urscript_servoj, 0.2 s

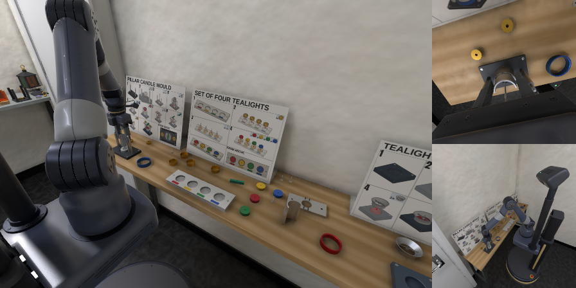R joints -49 45 85 -1 51 -133, 375 354 77, 0 -1 -100, 4 -100 1, 49. Torso joints 506. Base. Camera -91 -452 535, 73 46 -51, 54 -84 1
servoj([-0.8468, 0.7884, 1.4790, -0.0089, 0.8858, -2.3248])
rq_move(141)
set_torso([0.506])
set_base([0.000, 0.000, 0.0000])

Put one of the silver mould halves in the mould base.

servoj([-0.8459, 0.7893, 1.4788, -0.0081, 0.8857, -2.3261])
rq_move(116)
